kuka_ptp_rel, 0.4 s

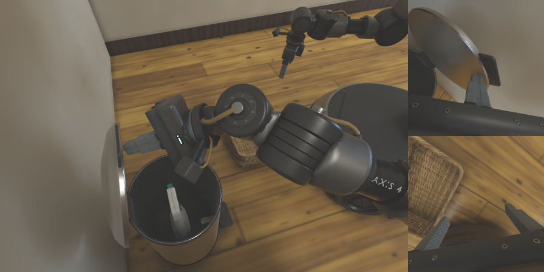R joints 8 -2 -23 90 6 -98 17, 441 -119 276, 0 0 -100, 0 -100 0, 110. L joints 2 48 18 99 -27 -45 -54, 573 657 573, 81 39 -43, 54 -20 82, 0. Torso joints 357. Camera 350 792 902, 30 -52 -80, -88 -48 -2

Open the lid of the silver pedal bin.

L: PTP_REL {A1 8.15, A2 0.79, A3 -7.02, A4 -12.48, A5 9.67, A6 8.30, A7 -9.92}
